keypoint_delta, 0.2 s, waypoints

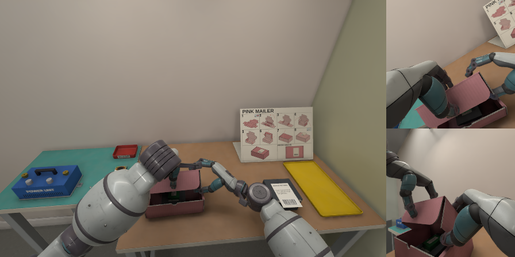R 12 573 510, -88 46 12, -20 -60 78, 66, tips 25 15 154, 30 102 155, 6 102 155. L -79 518 478, 0 99 10, 13 10 -99, 52, tips 21 -17 154, 29 -88 153, 6 -92 154. Base. Head 9 32. Camera 687, 0 53 85, 100 0 0

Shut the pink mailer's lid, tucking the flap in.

R500507499501502497499495504t496495500i500497500m500498500 L499509512498496502503506472t500491499i500498501m500499500 B500499500
